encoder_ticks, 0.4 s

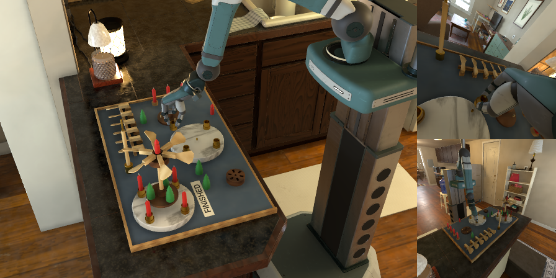R joints 28 55 112 -25 16, 546 -235 994, 12 13 -98, 75 -66 0, 6, tips 15 31 124, 16 60 125, 7 44 64. Torso joints 885. Base. Camera 955 994 2008, -31 -70 -65, -91 41 -1
2371,2674,3319,1763,2235,6,15,31,124,16,60,125,7,44,64,885,0,0,2048

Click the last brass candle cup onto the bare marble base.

2362,2670,3353,1737,2236,0,17,47,119,18,43,119,7,45,62,885,0,0,2048
